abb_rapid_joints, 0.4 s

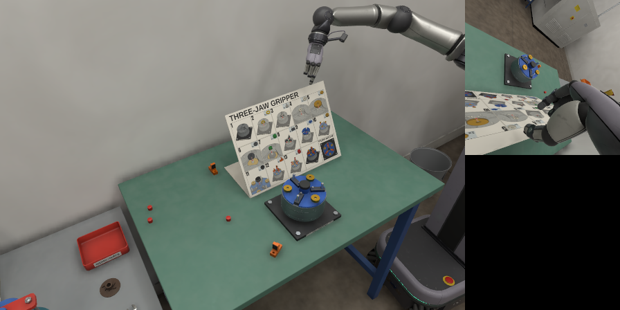R joints 123 51 56 53 -42 -71 -61, 594 -334 1163, 10 -8 -99, 61 79 0, 17, tips 12 19 104, 12 60 105, 5 36 62, -8 34 56. Torso joints 833. Base. Camera 1207 569 1721, -24 -73 -64, -93 36 -5
MoveAbsJ [122.9,51.5,56.4,53.5,-42.5,-70.6,-60.9], vmax, fine, tool0;
g_MoveTo 17.0;
Set_thumb [12.4,18.8,104.2];
Set_index [12.4,60.5,104.9];
Set_middle [5.3,36.4,62.5];
Set_ring [-8.2,33.6,55.8];
Set_torso [833.2];
Set_base [0.0,0.0,0.0];

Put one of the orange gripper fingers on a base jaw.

MoveAbsJ [123.2,51.4,56.3,54.0,-42.7,-70.4,-60.5], vmax, fine, tool0;
g_MoveTo 17.2;
Set_thumb [12.2,18.6,104.2];
Set_index [12.2,60.5,104.9];
Set_middle [5.2,36.5,61.9];
Set_ring [-8.3,33.6,55.9];
Set_base [25.6,-107.2,5.3];
